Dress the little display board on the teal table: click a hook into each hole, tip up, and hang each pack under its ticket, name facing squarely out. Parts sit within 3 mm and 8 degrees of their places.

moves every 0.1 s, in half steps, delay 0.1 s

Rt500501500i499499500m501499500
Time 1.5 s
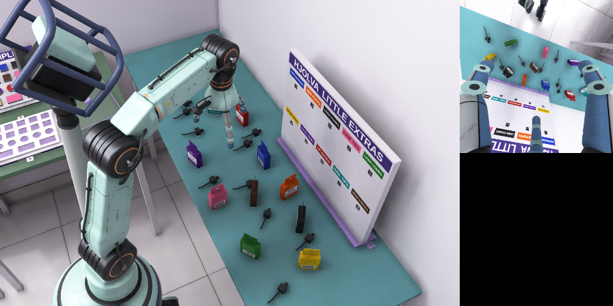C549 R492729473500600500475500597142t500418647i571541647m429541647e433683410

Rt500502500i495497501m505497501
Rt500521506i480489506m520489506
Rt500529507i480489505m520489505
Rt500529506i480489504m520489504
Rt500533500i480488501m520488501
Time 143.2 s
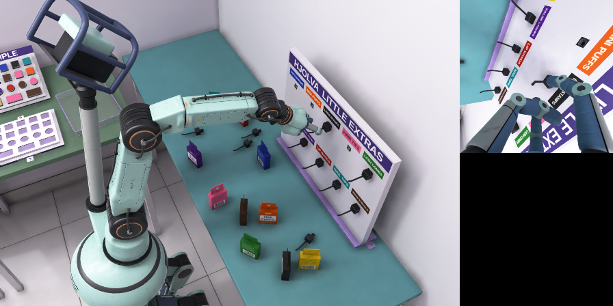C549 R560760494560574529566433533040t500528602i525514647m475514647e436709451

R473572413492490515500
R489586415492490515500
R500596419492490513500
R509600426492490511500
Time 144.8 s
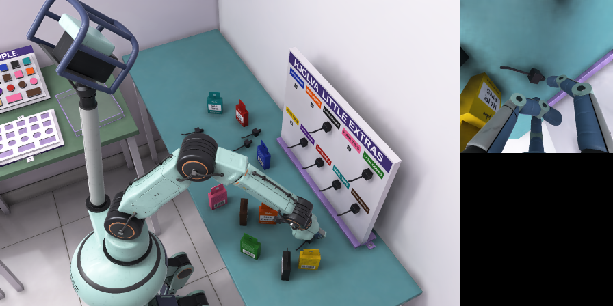C549 R562838443526594523569466563041t500528602i525514647m475514647e475729441

hold
hold
hold
R498512498
R495524497500498500500
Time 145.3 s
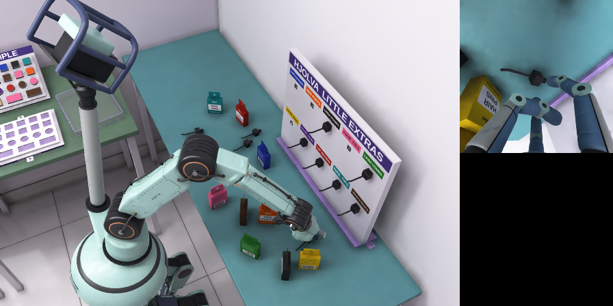C549 R562839443526594523569466564040t500528602i525514647m475514647e475729441

R495532497500496500500
R498534498
R498530498
R500520500
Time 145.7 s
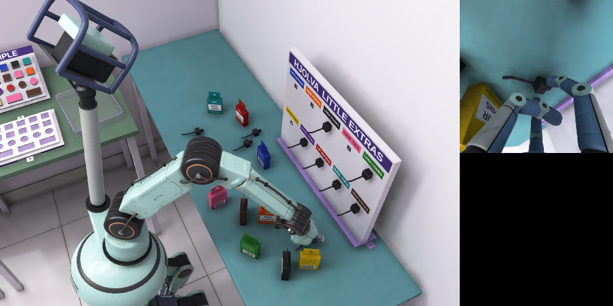C549 R561845442525594523568466565041t500528602i525514647m475514647e478732441

R500510500
hold
hold
hold
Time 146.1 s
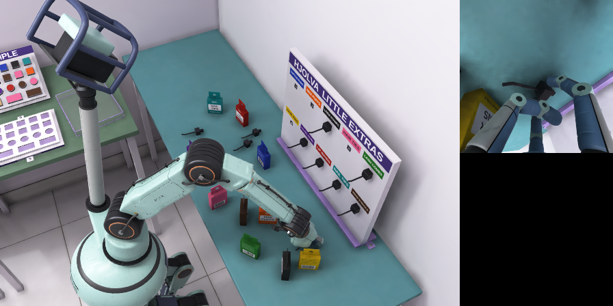C549 R561848442525594523568466565040t500528603i525514647m475514647e479733441

Ri492496500m508496500
hold
hold
Rm504498499
Ri494497498m506497498
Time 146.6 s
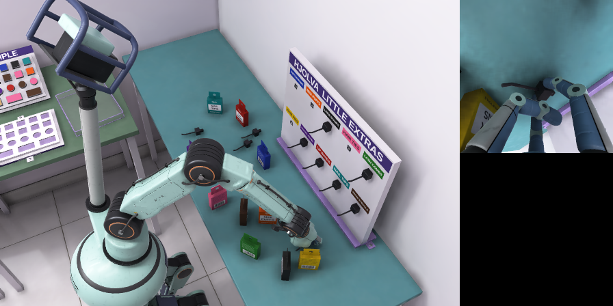C549 R561848442525594523568466565032t500528602i519511647m481511648e479733441

Ri492496497m508496497
Ri490496496m510496496
Ri489496496m511497495
Ri487497495m512498495
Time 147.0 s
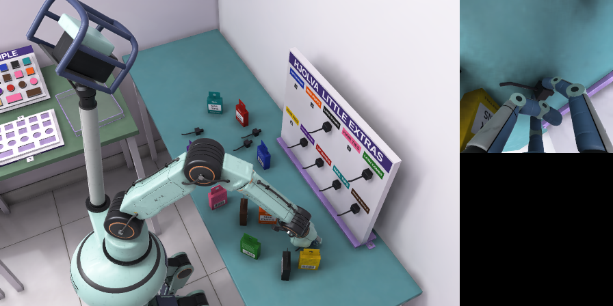C549 R561848442525594523568466565030t500528602i518509647m482508647e479733441

Ri486498495m513499494
hold
hold
R500490500500502500500
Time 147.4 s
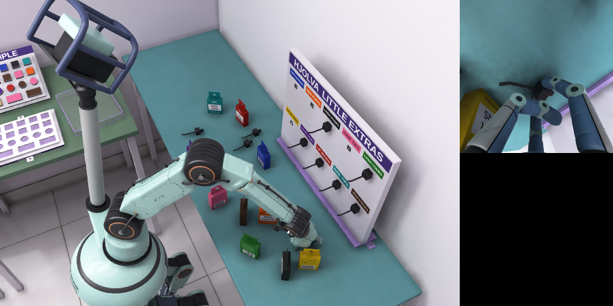C549 R561848442525594523568466565029t500528603i518508647m482508646e479733441

R501476504500504500500
R504450512500506500500
R509426521500510500500
R513406530500512500500
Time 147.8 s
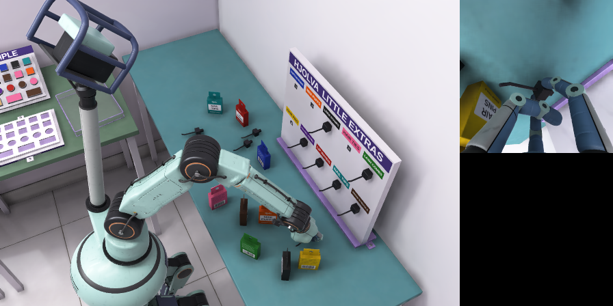C549 R561840443526594522570466562029t500528602i518508647m482508646e476730441

R515394536500510500500
R518386538500510500500
R520386540500510500500
R520384541500508500500
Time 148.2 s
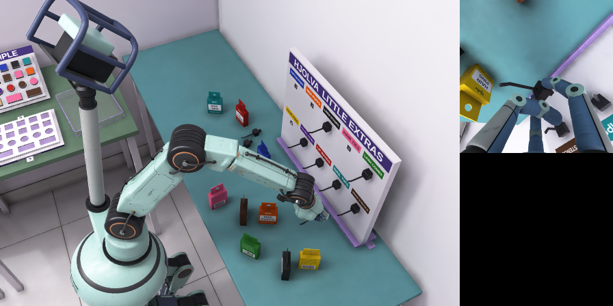C549 R565817451528594520575466556029t500528602i518508647m482508646e468724445

R518386542502508500500
R518388542502510500500
R521388543500510500500
R523388543500510500500
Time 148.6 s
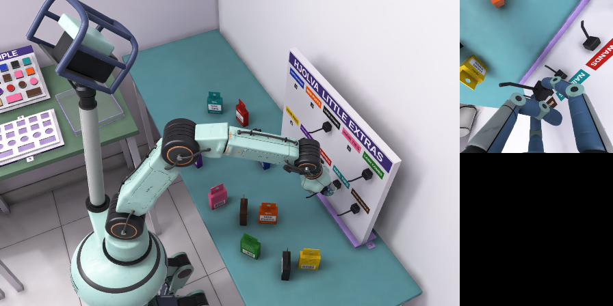C549 R569792460530594518579465550029t500528602i518508647m482508646e464721448

R523392543500510500500
R522400541502510500500
R524418537502510500500
R524446529500510500500
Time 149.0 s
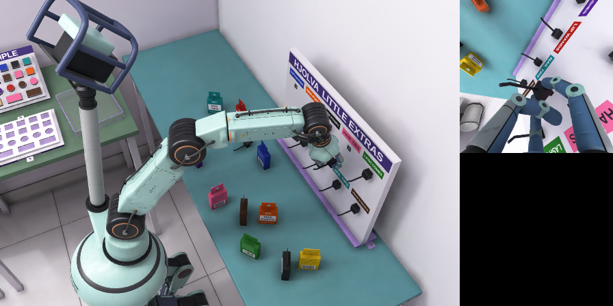C549 R574769469531594516583465544029t500528602i518508647m482508646e467724451

R523474519500508500500
R516492510
hold
hold
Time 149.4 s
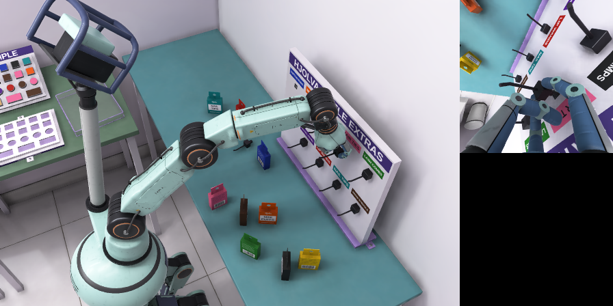C549 R577764473531594514585466540029t500528602i518508647m482508646e474730453

hold
hold
R508502503502502500500
R515502506504502501500
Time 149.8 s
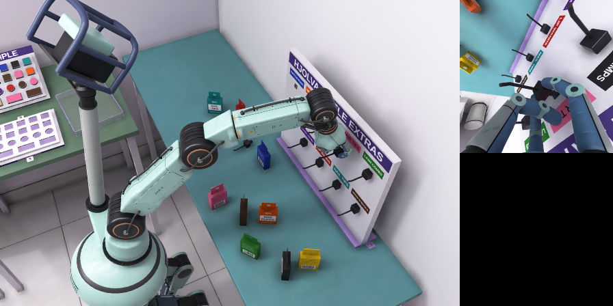C549 R577764473532594515585465540029t500528602i518508647m482508646e474730453

R520502509505502503500
R519500507
R515500508
R511500506
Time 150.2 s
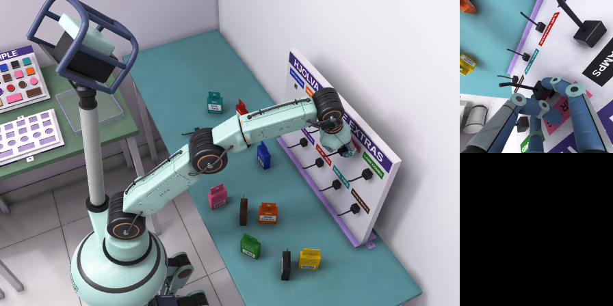C549 R581764474530594516586466538029t500528602i518508647m482508646e481736453

R507500505
hold
hold
hold
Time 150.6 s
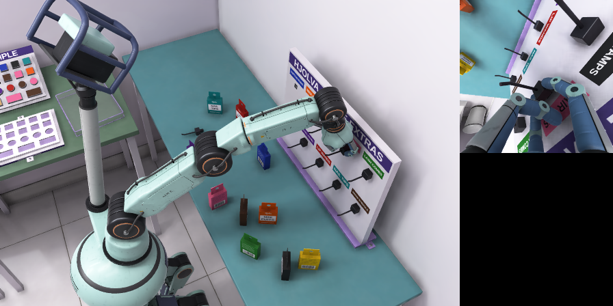C549 R583764475530594516586466538029t500528602i518508647m482508646e484740454

R502500500503500493500
R500500500506500487500
R496500501509500480500
R498502500511500476500
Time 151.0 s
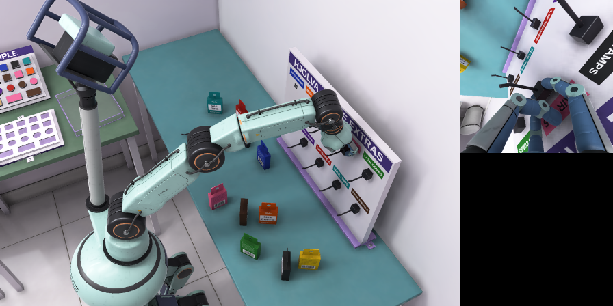C549 R583765475535592518584461537029t500528603i517508647m482508646e479734453

R500504500512500472500
R500504500512502474500
R500502500509502480500i499502500m504503501
R502500502504500487500i499504499m506504501
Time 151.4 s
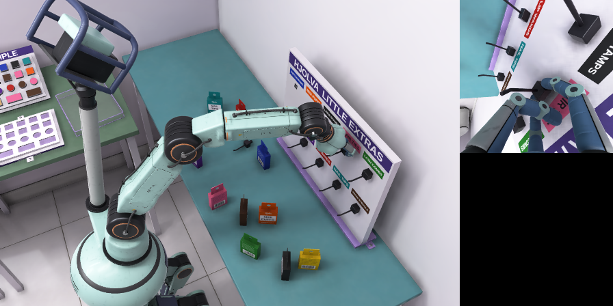C549 R583765475552581526575442532029t500528602i517508647m481508646e465722451

Ri498505499m508505501
R502500502502500498500i496505498m511505499
Ri494505498m512506498
R503500504i491504498m513506496
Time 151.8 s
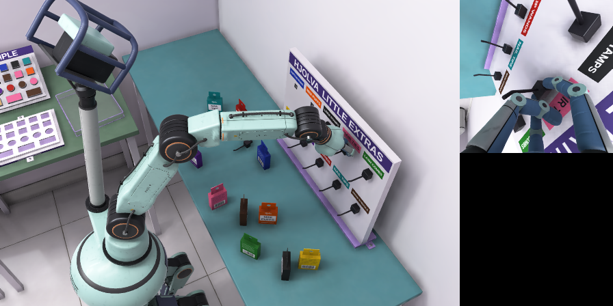C549 R584765475556579527572438531031t500528602i519510647m482510648e462720451

Ri506503500m494503500
Ri510505500m489505500
Ri510505499m488505500
Ri506503500m492504500
Ri499500500m500501499
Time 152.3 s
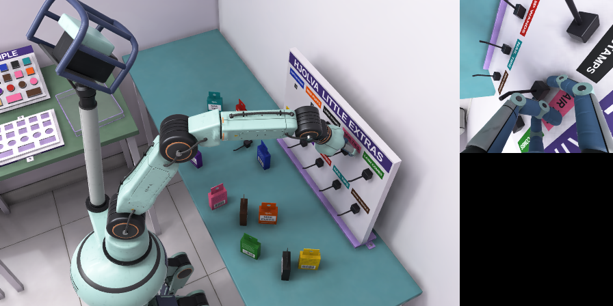C549 R584765476556578527572438531040t500528602i525514646m476513648e462720451

Ri496499501m505500500
Rm506499500
Rm503499500
hold
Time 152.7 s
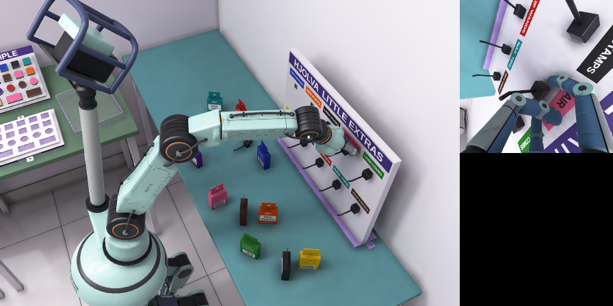C549 R584765476556578528572438531041t500528602i525514647m476514648e462720451

Rm499500500
Rm499500499
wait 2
R493498497499500496500
R487496494501498490500
R483492492502498488500m499500500
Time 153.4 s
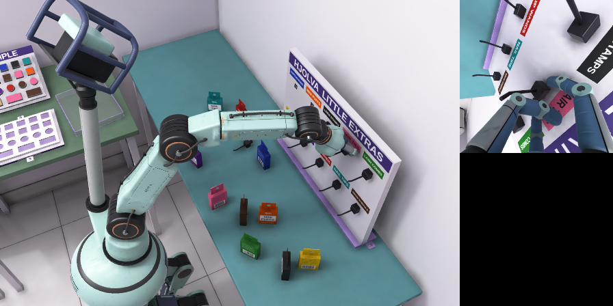C549 R584765475556578527571437531040t500528602i524514647m476514647e461719451

R483494492502498490500
R489496496501500494500
hold
hold
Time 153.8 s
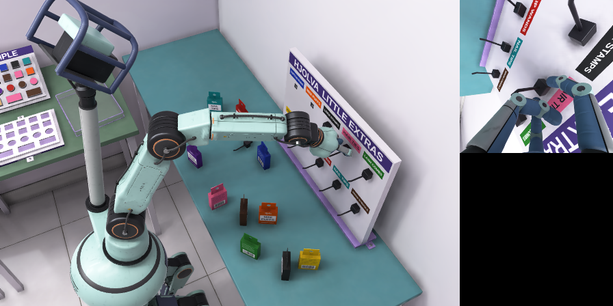C549 R580764474562573529566432531040t500528603i524514647m475514647e454716450

Ri491495500m509495500
Ri492495502m508496502
Ri492495501m508496501
Ri491495500m508495501
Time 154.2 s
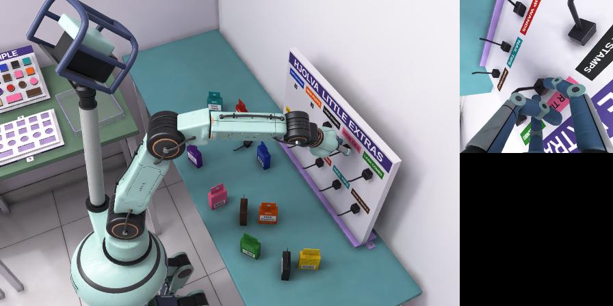C549 R581763474562573529566432531032t500528602i519511648m480511648e454716450

Ri490494498m508496501
R500502500i489494498m509496500
Ri488495497m511496499
Ri487495496m512496497
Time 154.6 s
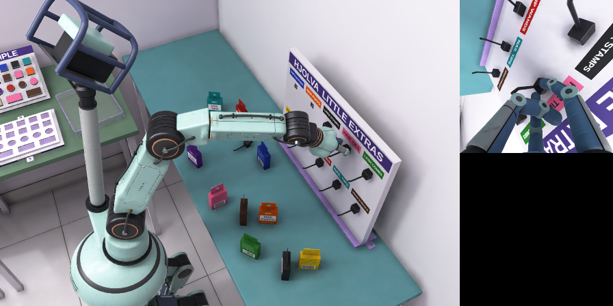C549 R580763474562573529566432531026t500528602i514507650m483508651e454716450

Ri487495495
Rm510499497
hold
hold
R508504503
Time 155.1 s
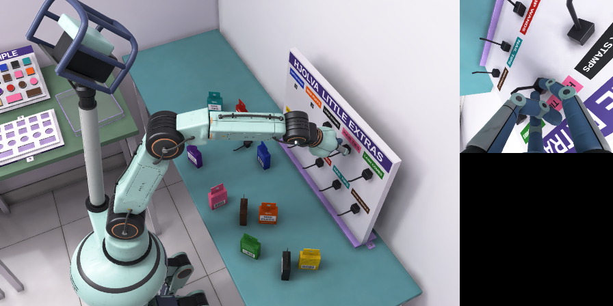C549 R580763474562573529566431531024t500528602i513506650m484507652e454715450

R517504506
R522504509
R524506513
R528508514i488501496m509505498
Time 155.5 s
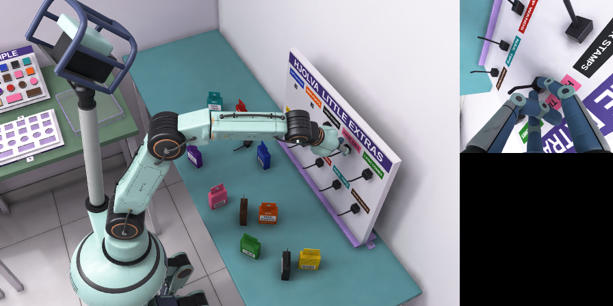C549 R581762474562573529566431531022t500528602i514501649m484502650e456716450

R530510514i487503496m510507499
R533512515
R533514515
hold
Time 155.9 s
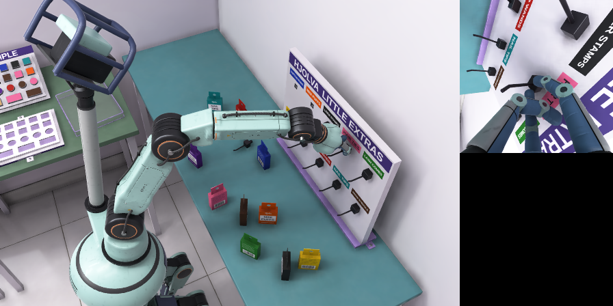C549 R583761475562573529566432531024t500528603i514495647m484494648e459718451

hold
R517520508
R507520505
R500520500
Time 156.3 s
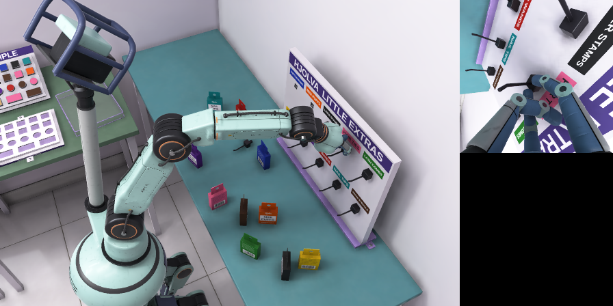C549 R584761475562573528566432531025t500528602i514492647m485492648e459718451

R498518498
R500516500t500500498i486504496
Ri485500494m511504498
Ri485498493
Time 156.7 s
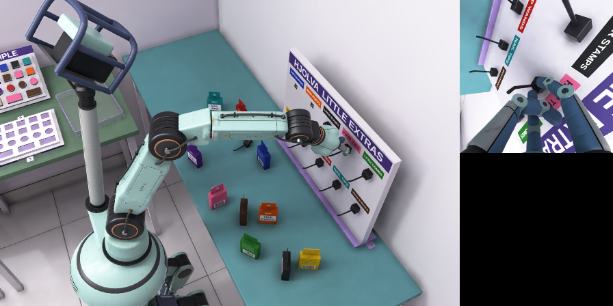C549 R582762474562573529566431531022t500528602i514501649m484501651e456716450

Ri485497493m512502497
Rt500500501i507505501m491505501
Ri507506500m493506500
Rt500500502i507506500m493506500
Ri507507499m493507499
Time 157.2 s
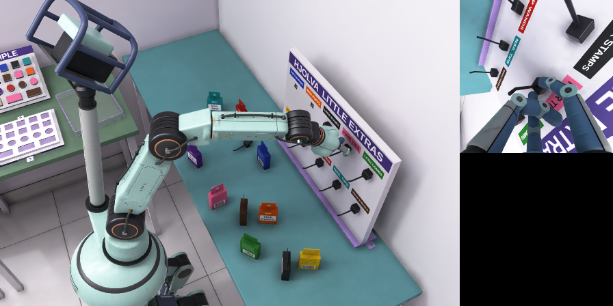C549 R582763475562573529566432531027t500528601i516504648m481503650e456716450

Ri508507500m492508500
Ri510509501m495503501
Rm499501500
Ri502503500m501502499
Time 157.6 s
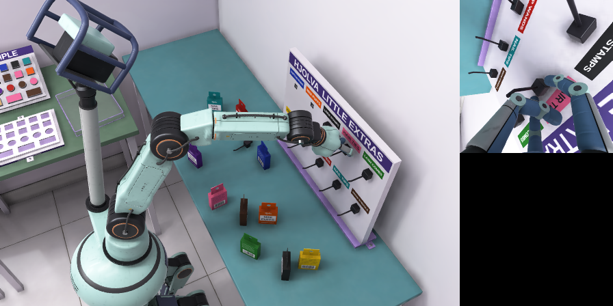C549 R583764475562573529566432531040t500528603i525511648m473510650e456717450

Ri499501499m502503498
Rm501503498
Ri499501499m500502498
hold
hold
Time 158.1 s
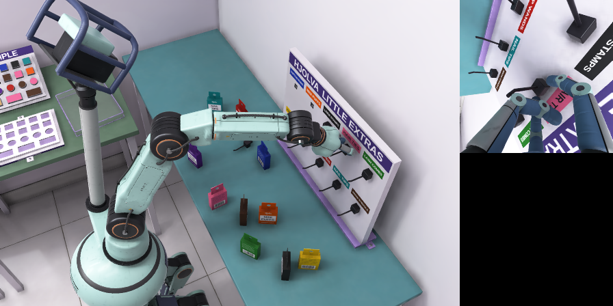C549 R582763475562573529566432531040t500528603i525513647m476513647e456717450

R493496497
R485494492
R472488488m500501500
R461486483
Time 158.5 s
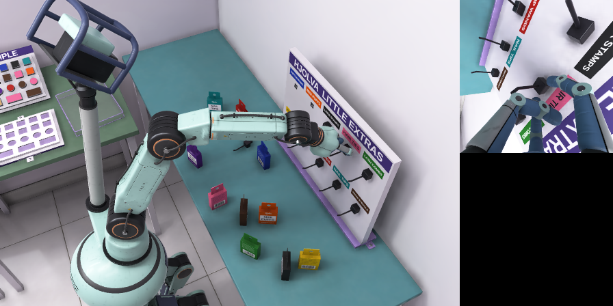C549 R580763474562573529566432531040t500528603i525514647m476514647e455716450

R439482481
R417484486498500502500
R411502511497498507500
R419528540495498509500
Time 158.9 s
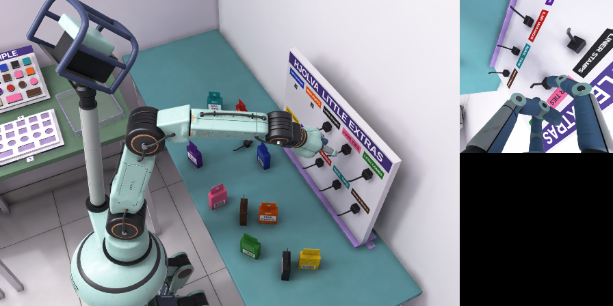C549 R568759471562573529566432531041t500528603i525514647m476514647e442710449

R431552567494498511500
R442564585494498513500
R447572595494498515500
R455572596494496513500
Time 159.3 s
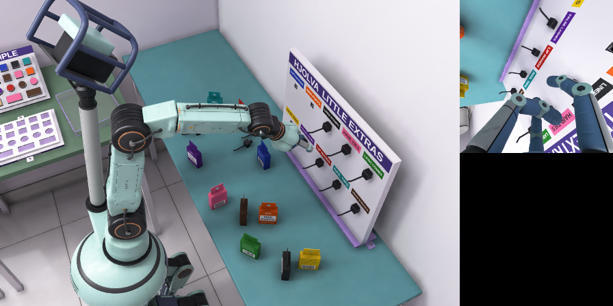C549 R551771486555579526571439535041t500528603i525514647m476514647e432708449

R460574597496496513500
R460576601496498513500
R462574601496498513500
R462574599494498513500
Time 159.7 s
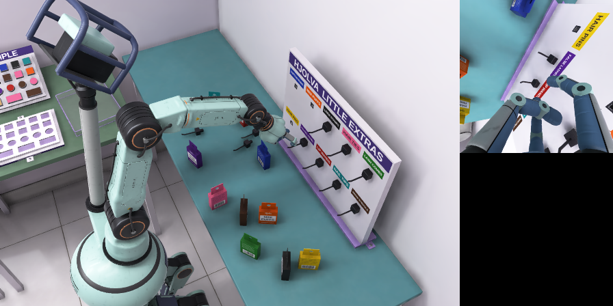C549 R542787508547585523576447539041t500528603i525514647m476514647e437709453

R464576598494496513500
R464574598496496511500
R464574598496498511500
R464574598496498511500
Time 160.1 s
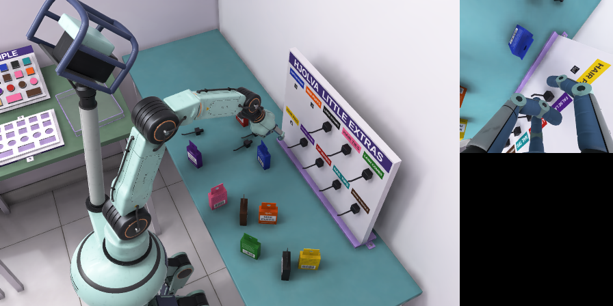C549 R534804529539590520579456542041t500528603i525514647m476514647e446714463

R464576600496498513500
R464576600496498513500
R464574598496496511500
R464576596496496511500
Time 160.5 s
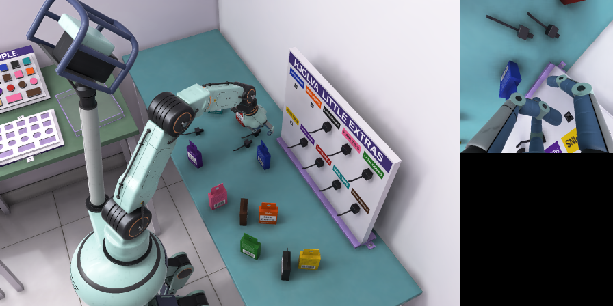C549 R526820551531594516582465545041t500528603i525514647m476514647e454723478

R467574590496498511500
R471568579495498509500
R480554556497498507500
R490536530
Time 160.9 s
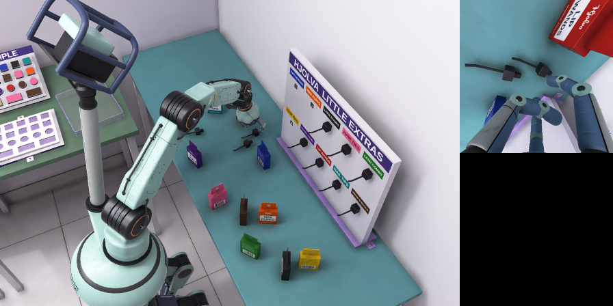C549 R519836569524596512584473548041t500528603i525514647m476514647e459737494

R498518510
hold
hold
R500500500
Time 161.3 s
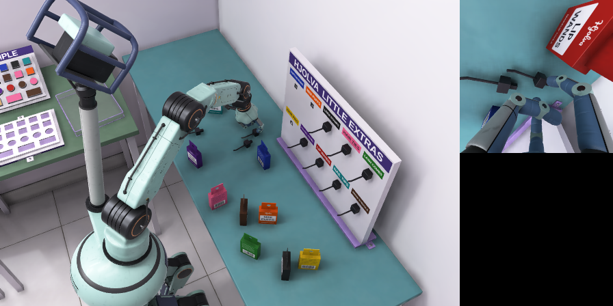C549 R518839571523596513584474548041t500528603i525514647m476514647e460741498

hold
hold
R502510500
R504524501
R504534501500498500500
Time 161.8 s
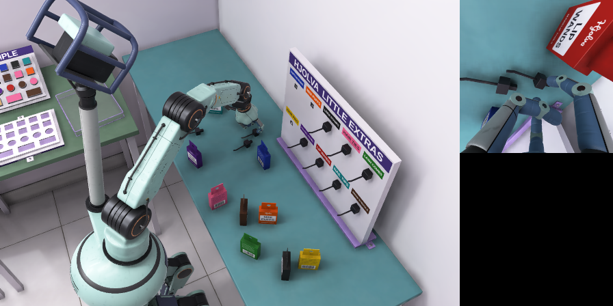C549 R518840571523596513584474548041t500528603i525514647m476514647e460741498

R504534501
R502526500
R500518500
R500510500
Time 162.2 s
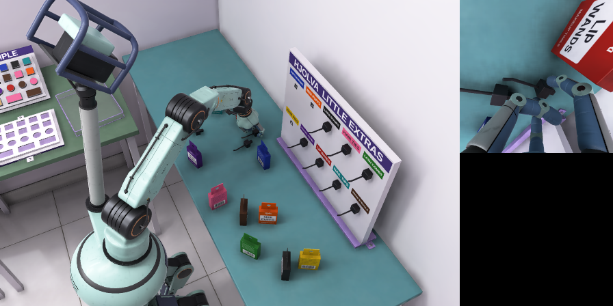C549 R519847572523596513583474549041t500528603i525514647m476514647e461744500

hold
hold
hold
Ri492496500m508495500
hold
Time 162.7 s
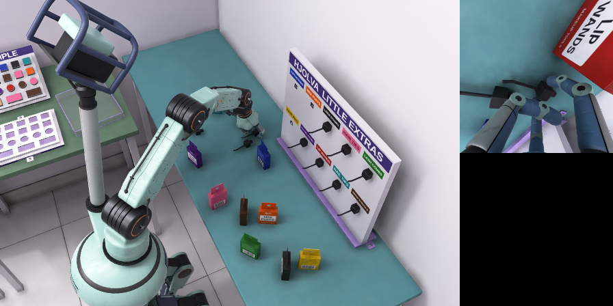C549 R519848572523596513583474549041t500528603i525514647m476514647e462745500

hold
Ri496498499
Ri494497498m505498498
Ri492496497m507498497
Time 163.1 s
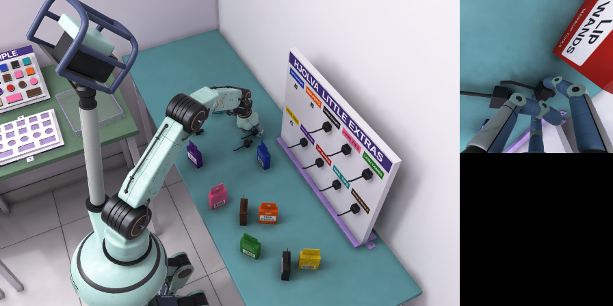C549 R519848572523596513583474549032t500528603i519511648m481510648e462745500

Ri490496496m509497496
Ri488496495m510498496
Ri487497495m512498495
Ri486499495m513499495
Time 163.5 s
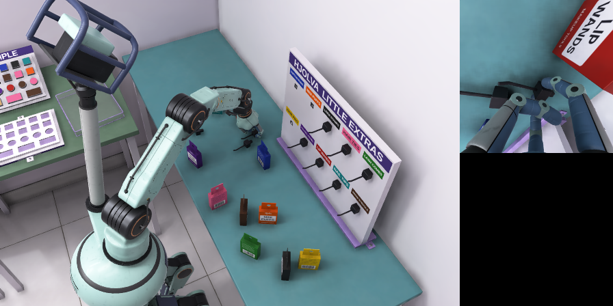C549 R519848572523596513583474549030t500528603i518508647m482509647e462745500

hold
hold
R502488498
R503476493500502500500
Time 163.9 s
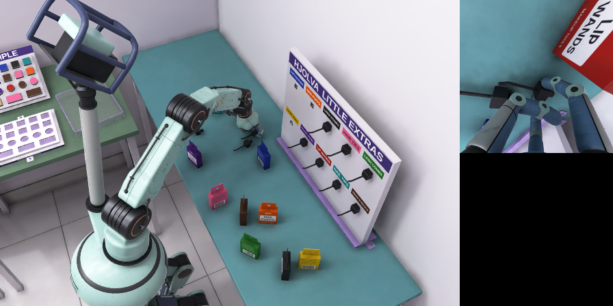C549 R519848572523596513583474549029t500528603i518508647m482509647e462745500

R513456480
R525440466500504498500
R537424450502506498500
R546416439502504498500
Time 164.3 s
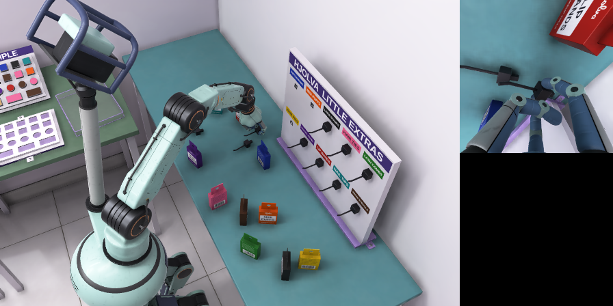C549 R523837566524596513584473547029t500528603i518509647m482509647e461740496

R551416432500504498500
R552418430500506498500
R551428436500506498500
R551440446501504496500
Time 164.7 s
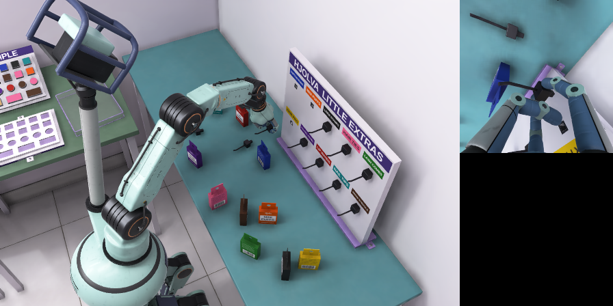C549 R534819551526596513585471543029t500528603i518509647m482509647e460731485

R544460469501504496500
R531482491
R516496502
hold
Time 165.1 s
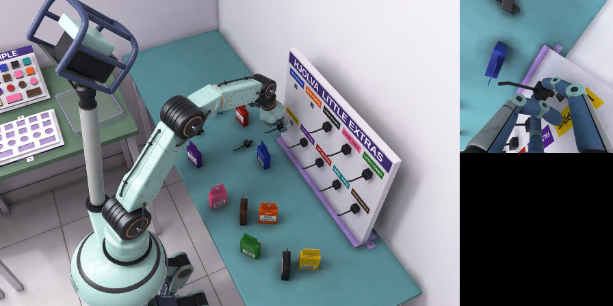C549 R541812546528595513586469541029t500528603i518509647m482509647e462729480

R500500500
hold
hold
R507500505500504500500
